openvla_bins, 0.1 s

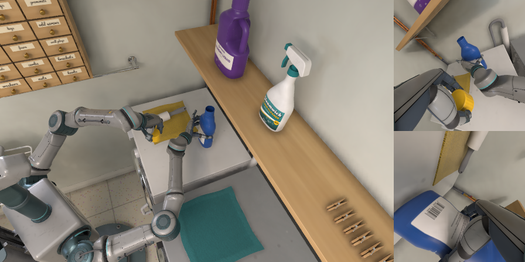R 47 -21 1172, 93 -14 35, -33 -76 56, 93, tips 19 -17 120, 22 94 122, 5 93 124, -12 97 120, -32 123 77. L -174 14 972, -5 60 80, -56 64 -52, 42, tips 15 -15 122, 21 -71 123, 3 -72 124, -13 -63 119, -28 -64 108. Camera 1056, 5 -60 -80

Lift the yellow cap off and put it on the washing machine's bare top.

141 121 134 128 127 128 220 128 128 128 128 128 128 128 128 128 128 128 128 128 128 128 127 135 138 128 135 138 74 128 128 128 128 128 128 128 128 128 128 128 128 128 128 128
